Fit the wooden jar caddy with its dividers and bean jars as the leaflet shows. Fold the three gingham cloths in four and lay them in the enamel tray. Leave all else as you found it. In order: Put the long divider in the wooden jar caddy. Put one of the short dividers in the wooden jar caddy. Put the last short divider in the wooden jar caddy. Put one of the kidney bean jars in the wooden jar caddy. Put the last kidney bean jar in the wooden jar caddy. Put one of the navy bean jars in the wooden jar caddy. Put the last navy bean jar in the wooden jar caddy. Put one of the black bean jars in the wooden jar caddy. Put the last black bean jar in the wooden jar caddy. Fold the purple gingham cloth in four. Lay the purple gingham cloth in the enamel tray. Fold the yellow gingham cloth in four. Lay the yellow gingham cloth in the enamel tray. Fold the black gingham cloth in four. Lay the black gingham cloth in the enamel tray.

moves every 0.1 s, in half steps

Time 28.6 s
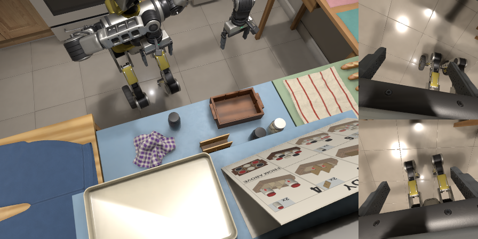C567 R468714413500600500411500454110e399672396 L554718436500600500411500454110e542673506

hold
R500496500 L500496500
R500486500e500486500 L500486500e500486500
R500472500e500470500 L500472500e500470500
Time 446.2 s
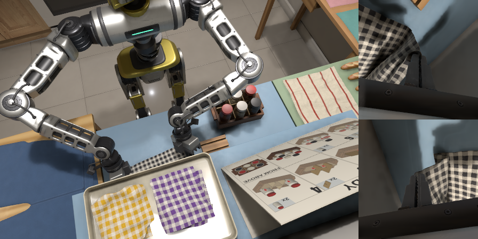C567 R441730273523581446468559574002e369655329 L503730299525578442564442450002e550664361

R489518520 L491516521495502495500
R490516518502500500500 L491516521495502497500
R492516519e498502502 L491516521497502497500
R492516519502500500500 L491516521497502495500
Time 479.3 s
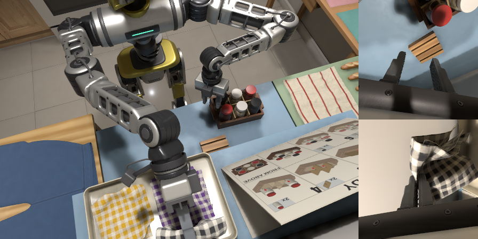C567 R499625239524545414488589543004e435624332 L522705350507597477587483454045e581657398

R500506500
R500512500502500502500
R500520502503500503500
R501526506506498501500
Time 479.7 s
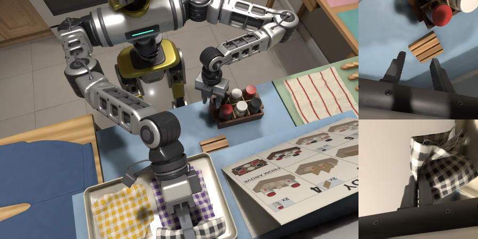C567 R499628239524547415487588545004e434625331 L522705350507597477587483454045e581657398

R495528513508498502500
R491526521512500503500
R492522527513500505500
R494520529515500505500
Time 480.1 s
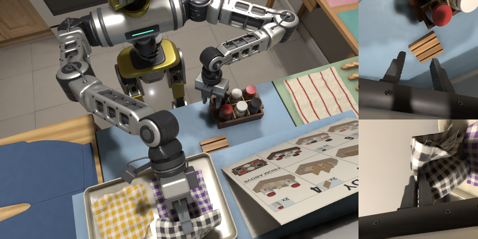C567 R497633244523554419484584551004e429625329 L522705350506597477587483454045e581657398

R491518531516500503500
R491518531514500503500
R489520530513500505500
R491520531515500505500
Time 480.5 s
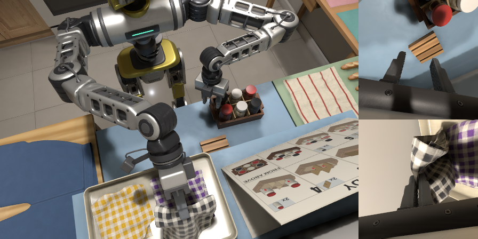C567 R495638250521563425482578560004e425624328 L522705350506597477587483454045e581657398

R492520529516500503500
R492520529516500503500
R492522529515500505500
R492522529515500505500
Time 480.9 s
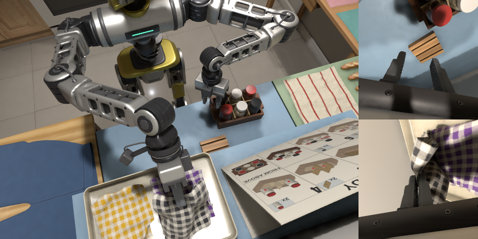C567 R494642257519572433480569569004e423624328 L522705350507597477587483454045e581657398

R492524527515500505500
R492526527515500505500
R492526527514500503500
R492526525514500503500
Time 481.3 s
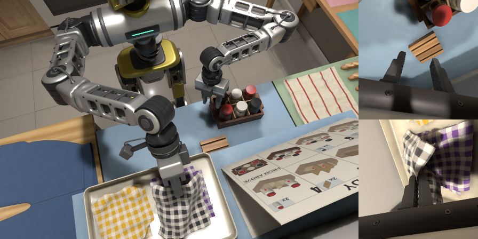C567 R492647263517579441478561576004e421625327 L522705350506597477587483454045e581657398

R493528523515500505500
R493530521515500505500
R493530521514500503500
R494528519514500503500
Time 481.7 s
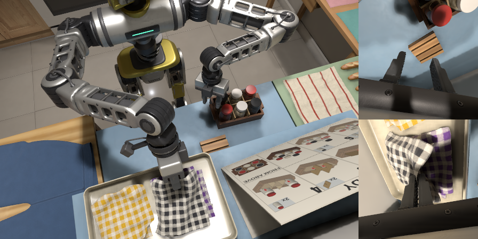C567 R490654268514586450476552582004e420627326 L522705350506597477587483454045e581657398

R494528517513500505500
R497526516513500505500
R497520512510500502500
R498512508506500501500
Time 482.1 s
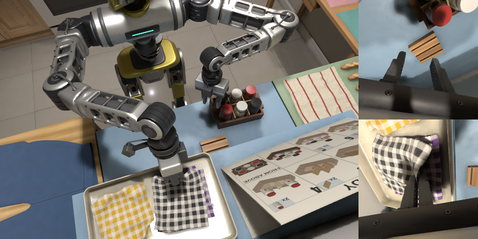C567 R489659271512590458475543586004e420629325 L522705350506597477587483454045e581657398

R497506503
hold
R500502500
hold
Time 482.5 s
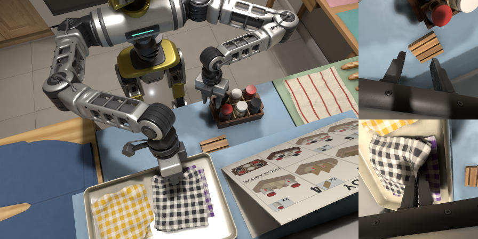C567 R489660272511591459474542587004e420629325 L522705350507597477587483454045e581657398

R500500500500500500510
R500498500500500500504
R500498502500500500514
R502498502
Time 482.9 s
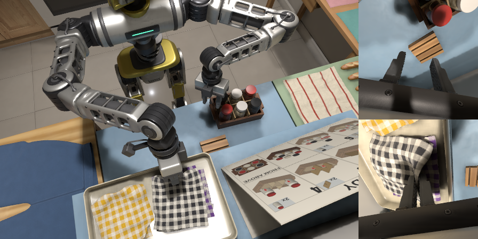C567 R489660272511591459474542587018e420629325 L522705350507597477587483454045e581657398

R502496502500502500506
hold
R500498502
hold
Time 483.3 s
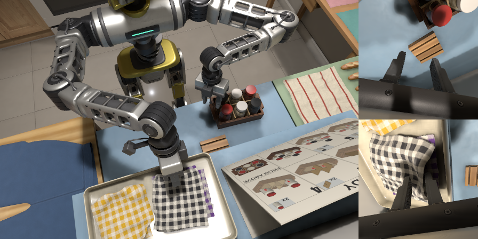C567 R489660272511591459475542587024e421629325 L522705350507597477587483454045e581657398

hold
hold
R499492504
R498482508498500498503
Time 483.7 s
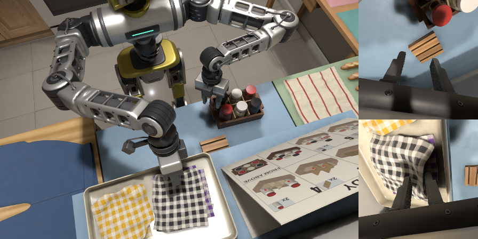C567 R489658273511590459475543587025e420628325 L522705350507597477587483454045e581657398

R495472513
R494464517498498500500
R493458523498500500500
R488456526496500499507
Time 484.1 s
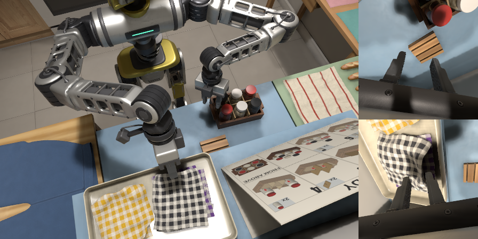C567 R488650277512590457476545586034e418625326 L522705350506597477587483454045e581657398

R477470530498500500500
R464484531502500500504
R456496531
R456500531504500501504
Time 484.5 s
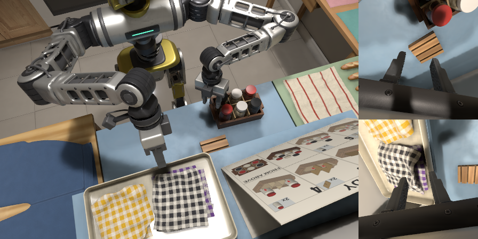C567 R480647284512590457475544586042e409622326 L522705350506597477587483454045e581657398

R456502531
R454502531504500501504
R454504531
R454504531504500501504
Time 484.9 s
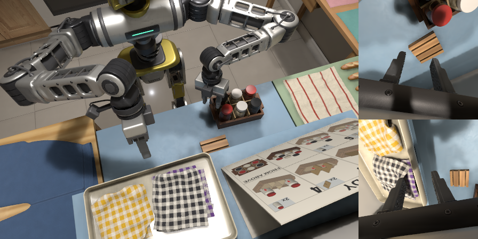C567 R470648291512591459475542587050e398623326 L522705350506597477587483454045e581657398

R455502529
R455504529504500501500
R452510524
R451514520505500503503
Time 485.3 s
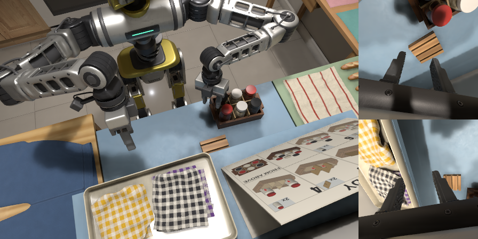C567 R459649297512591461475540588053e387625327 L522705350506597477587483454045e581657398

R451516518
R451516518506500501500
R449518517506500501500e451510516
R449518515504500501503
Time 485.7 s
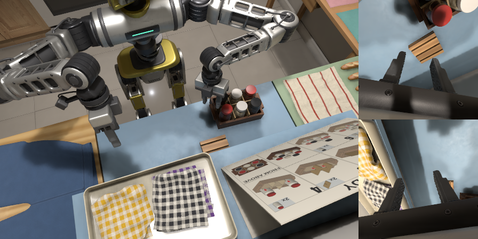C567 R448653301511593465474537589056e377627330 L522705350506597477587483454045e581657398

R451516516504500501500
R451516516506500501500
R449516517505500503500
R451516518503500503503
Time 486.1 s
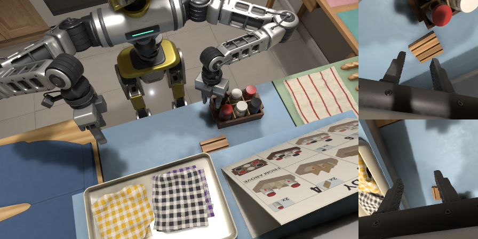C567 R437656305510594468474534590059e367631334 L522705350506597477587483454045e581657398

R456516515504500501500
R460514514504500501500
R469512510504500501500
R478508505
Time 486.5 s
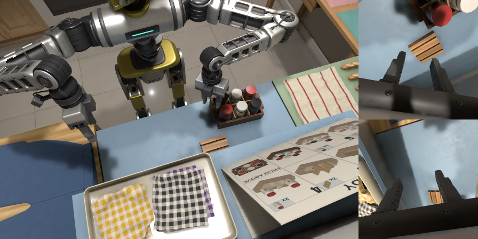C567 R429659308510595470474531591059e359635338 L522705350506597477587483454045e581657398

R489502504
R498500502
hold
hold
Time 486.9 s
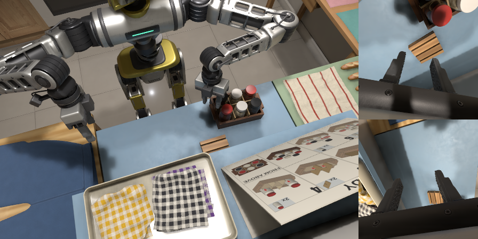C567 R428659308509595470474531591059e358635339 L522705350507597477587483454045e581657398

R498500500500500500505 L500492500500500500505
R495498503500500500515 L498484500500500500518
R495498505 L497474497
R493498505500500500511 L497466497500500500515
